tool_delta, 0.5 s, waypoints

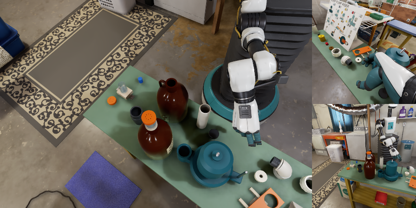R 266 674 236, 42 90 -10, -23 0 -97, 55, tips 15 12 124, 24 82 125, 7 82 125, -10 41 66, -21 39 59. Base. Camera 817, -9 88 47, 99 11 0

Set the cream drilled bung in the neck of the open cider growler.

R474500554501500500501t500500500m500500500r500500500l500499500 B500500500
